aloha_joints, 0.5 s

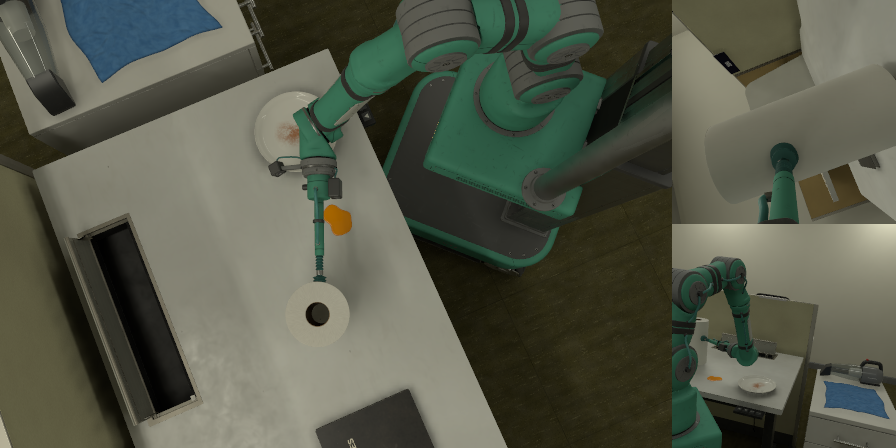R joints -34 11 51 95 68 104 -89, 289 514 162, -38 92 0, -19 -7 -98, 0. Torso joints 437. Camera 239 536 1329, 5 -12 -99, -93 -37 -1
[-0.590, 0.198, 0.892, 1.659, 1.188, 1.809, -1.550, 0.00, 0.437]

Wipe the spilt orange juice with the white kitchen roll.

[-0.382, 0.096, 0.932, 1.754, 0.941, 1.922, -1.631, 0.00, 0.437]
